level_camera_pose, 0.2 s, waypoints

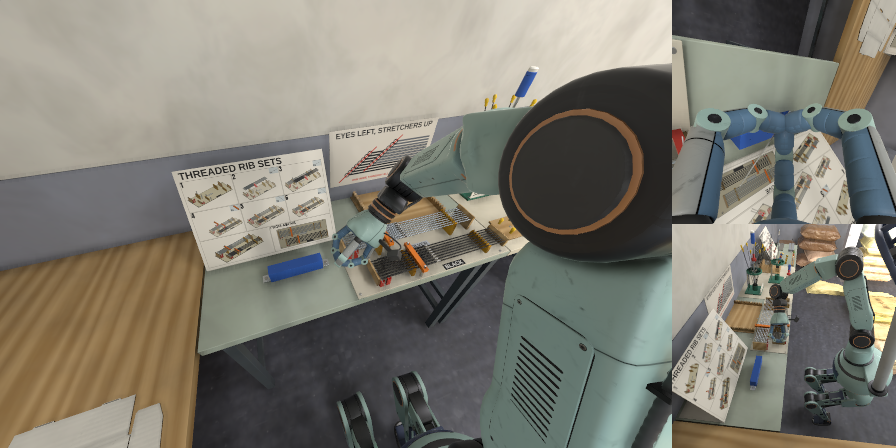R 5 452 317, -59 74 -33, -79 -60 6, 0, tips 0 -6 133, 6 4 133, -7 4 132. Base. Head -18 45. Camera 586, 0 71 71, 100 0 0
R501613329441574467421440506000t500500500i500500500m500500500 B500500500 E500500

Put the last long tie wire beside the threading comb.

R510616328453584474416448483000t500503498i496497497m503498498
